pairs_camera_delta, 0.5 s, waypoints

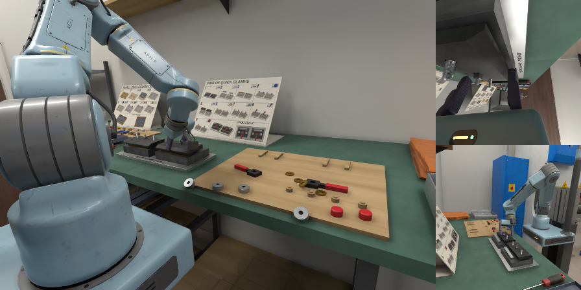R -157 3 740, -32 72 61, -54 39 -74, 68. Base. Camera 267, -6 -96 -28

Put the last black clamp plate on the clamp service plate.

position x=-7 y=-69 z=-25 rotation rx=+0.2 ry=+0.2 rz=+0.2 grip=-41 | base forward=+0 left=+0 turn_left=+0.0
